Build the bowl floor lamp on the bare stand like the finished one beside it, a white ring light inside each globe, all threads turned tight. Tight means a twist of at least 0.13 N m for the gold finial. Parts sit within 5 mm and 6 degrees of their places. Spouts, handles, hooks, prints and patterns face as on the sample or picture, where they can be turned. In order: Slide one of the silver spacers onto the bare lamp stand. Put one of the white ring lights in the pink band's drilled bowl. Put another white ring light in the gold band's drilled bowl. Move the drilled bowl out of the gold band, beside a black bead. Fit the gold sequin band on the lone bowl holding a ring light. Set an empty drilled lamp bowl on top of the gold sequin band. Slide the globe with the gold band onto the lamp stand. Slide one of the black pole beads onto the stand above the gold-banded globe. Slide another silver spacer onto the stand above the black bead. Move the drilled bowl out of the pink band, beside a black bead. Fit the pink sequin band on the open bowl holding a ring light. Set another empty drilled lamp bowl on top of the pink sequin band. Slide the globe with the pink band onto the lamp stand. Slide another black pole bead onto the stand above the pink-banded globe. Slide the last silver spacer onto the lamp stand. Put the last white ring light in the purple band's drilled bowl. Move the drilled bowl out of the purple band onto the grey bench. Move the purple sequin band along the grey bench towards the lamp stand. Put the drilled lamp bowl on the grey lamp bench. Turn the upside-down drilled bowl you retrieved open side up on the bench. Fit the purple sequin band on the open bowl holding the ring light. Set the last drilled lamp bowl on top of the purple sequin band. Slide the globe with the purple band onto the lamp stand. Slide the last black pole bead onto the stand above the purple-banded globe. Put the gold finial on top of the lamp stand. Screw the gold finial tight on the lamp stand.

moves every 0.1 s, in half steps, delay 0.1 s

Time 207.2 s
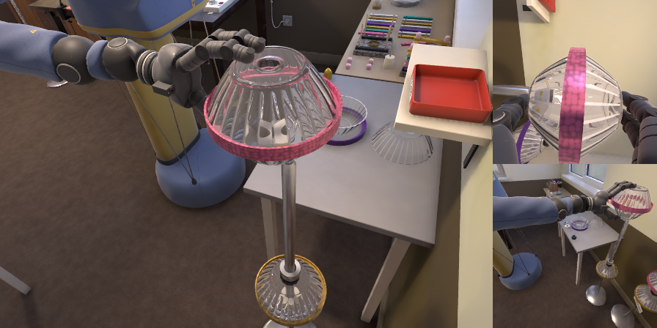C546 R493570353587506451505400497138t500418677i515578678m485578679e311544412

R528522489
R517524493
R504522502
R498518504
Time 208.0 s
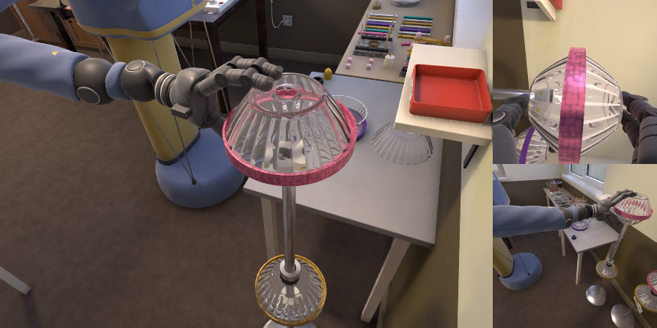C546 R499580350587505451505400497138t500418677i515578678m485578679e318547409

R498538504
R498560504
R498578504
R500586503
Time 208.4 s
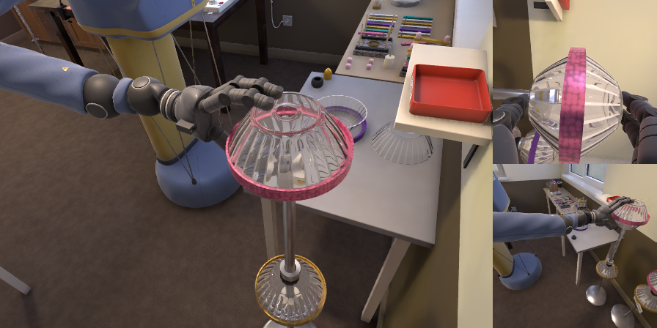C546 R498590351587505451504400497138t500418677i515578678m485578679e320549408

R500582503
R501566504
R498544504
R498528504
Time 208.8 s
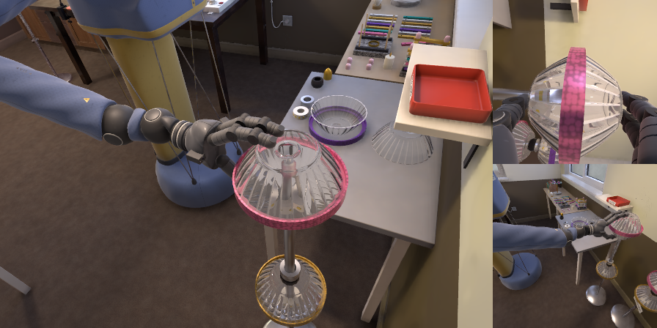C546 R499608350587505451504400497138t500418677i515578678m485578679e325554406

R500522503e514506495
R500522503
R500522503
R500536503
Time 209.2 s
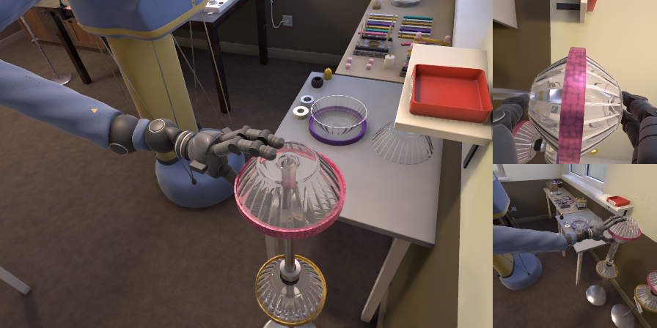C546 R499614351587505451504400497138t500418677i515578678m485578679e328556405

R500550503
R500570503
R498584504
R500594503e547546493
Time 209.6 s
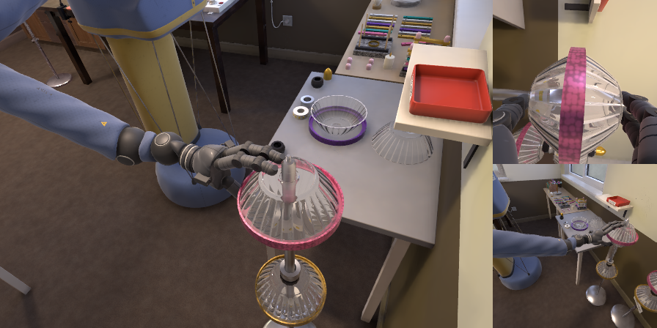C546 R499625351587505451504400497138t500418677i515578678m485578679e332561404

R500600503e553550493
R501604504e555556496
R498604504e555560499
R497602503m500493502
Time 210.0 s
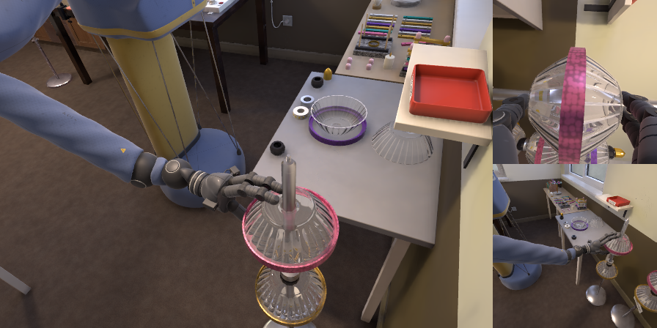C546 R499647351587505451504400497138t500418677i515578678m485578679e342570403

R500594503i500489502
R500578503
R500554503
R498534504499502501500m500493501
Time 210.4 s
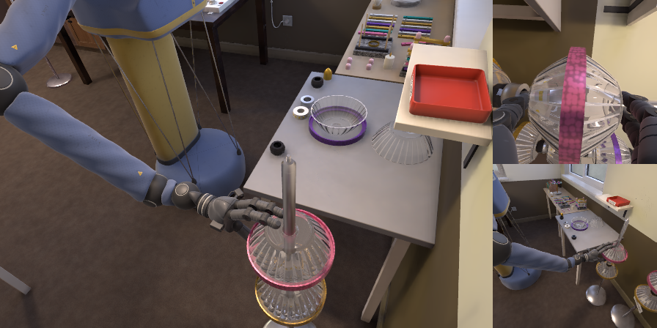C546 R499668350587505451504400497138t500418677i515578678m485578679e351583404

R498518504t500510502i500492502m500494501
R500506503t500503501i500497501m500498501
Rt500499500i500501500m500501500
Rt500498500i500502500m500502500
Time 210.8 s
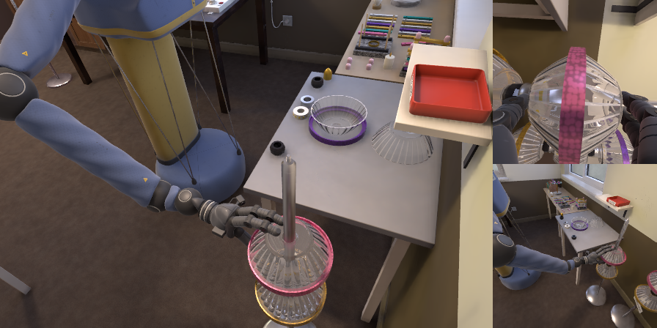C546 R499674351587505450504400498139t500417677i515579679m485579679e353587405

Rt500498500i500503500m500503500
Rt500497500i500505500m500505500
Rt500496501i500509500m500508500
Rt500495501i500508500m500507500
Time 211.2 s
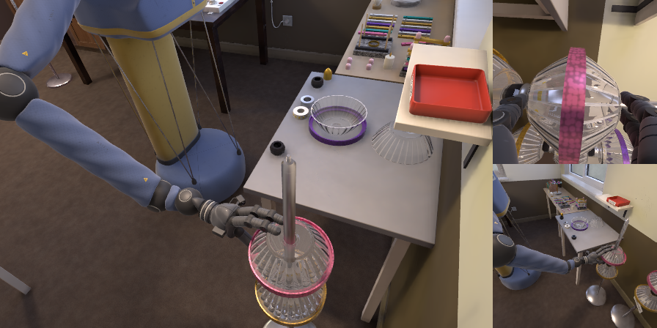C546 R499674351587505450504400498147t500413676i515582678m485582679e353587405

Rt500495500
Rt500498500m500502500
hold
Rt500501500m500501499
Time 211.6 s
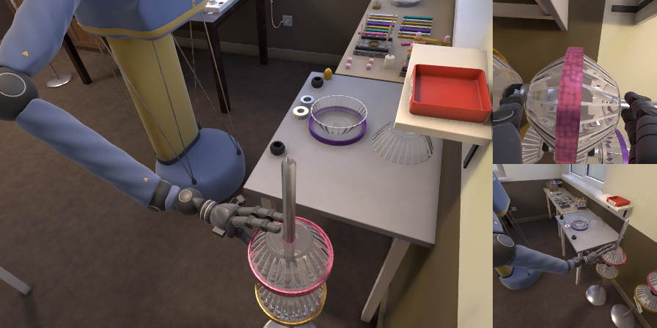C546 R499674351587505450504400498152t500408677i515590678m485590678e353587405

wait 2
R487496509
R474496515
R456496526e479490500
R447494534e472488501
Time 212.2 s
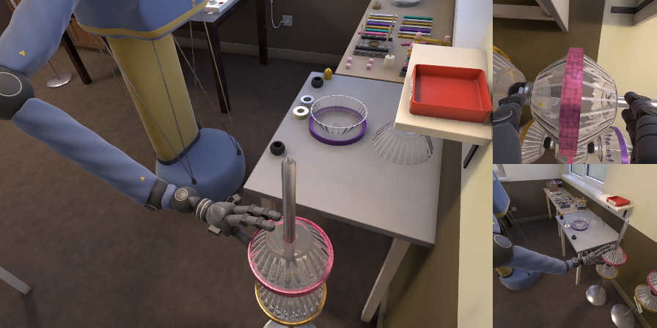C546 R495674353587505450504400498152t500408677i515590678m485591678e351586405

R435492538e463486503
R432492541t500504500i500496500m500495500
R447492534500498500500t500512500i500488500m500487500
R464494526500494503500
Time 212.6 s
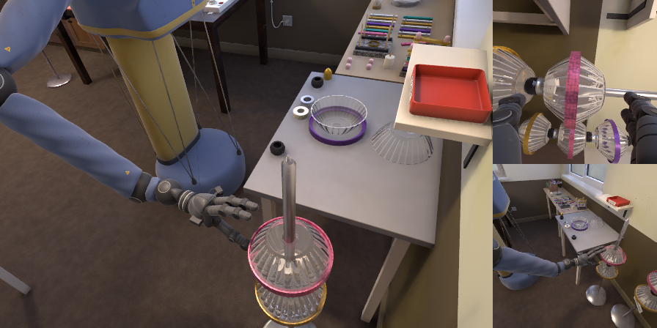C546 R481673360587505450505400497152t500410677i515588679m485588678e343581406

R476492524500490506500t500510499i500490499m500489499
R480492531501484510500t500508500i500490500m500489500
R485490543502478514500t500507500i500489500m500488500
R492490552502472520500t500506500i500489500m500487500
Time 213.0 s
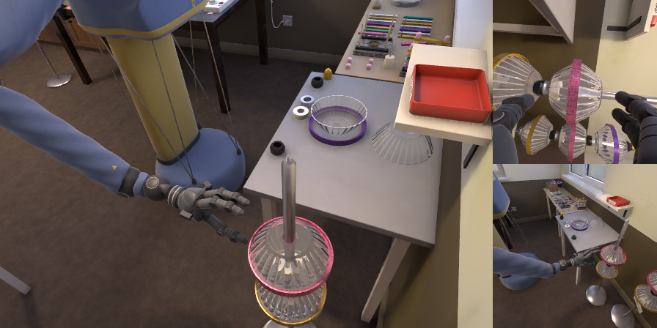C546 R476673366590510458510401498126t500424677i515573678m485572678e336576406

R499490554501468523500t500506499i500489499m500488500
R505490551500468524500t500507499i500489499m500488500
R510492547500468524500t500508500i500488500m500487500
R513492545498468525500t500509500i500487500m500488500
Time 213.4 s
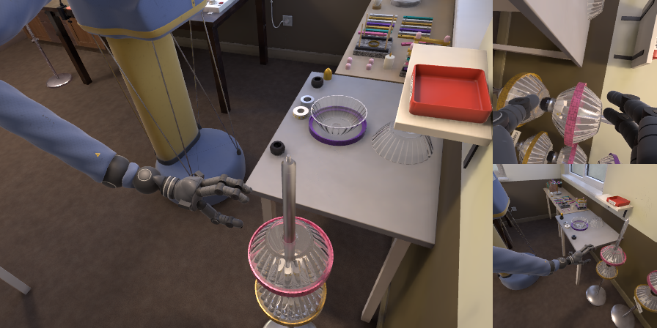C546 R477672378594525477526403501104t500432676i515560678m485557678e328566407

R513490542496468525500t500509500i500487500m500488500
R513490542496468525500t500510500i500489500m500495500
R513490539494468524500t500510500i500495500m500495500
R515490538494468524500t500510500i500497500m500498500
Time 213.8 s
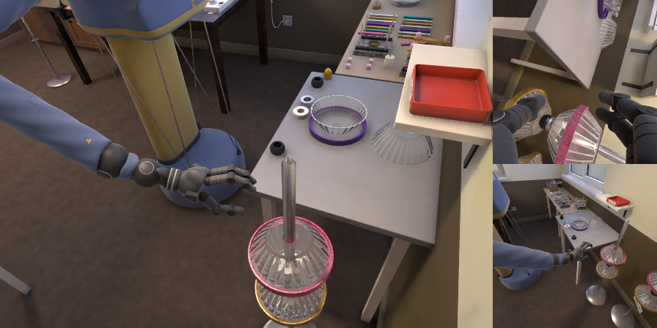C546 R479671387591541497541410512081t500443676i515546678m485546678e324559407

R515490538491470524500t500511500
R515488538490470522500t500502500i500496500m500497500
R515490538489470521500t500502500i500499500m500499500
R515490535487470522500t500503500i500498500m500498500e529490488
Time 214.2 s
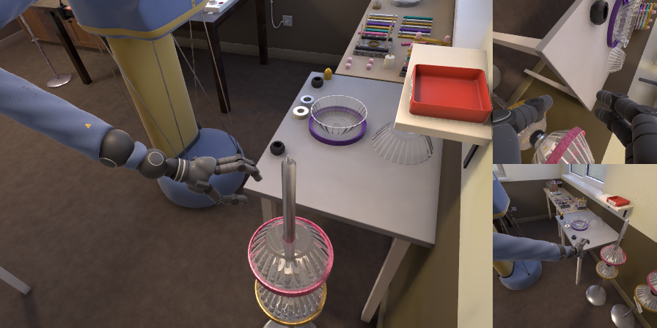C546 R482670395583555512550418528069t500452676i515543678m485543678e324556406

R515490535486472520500t500509499i500495499m500495499
R516488536485472519500t500501500i500499500m500499500
R515490538485472519500t500500501i500502500m500502500
R515492538483472517500t500498501
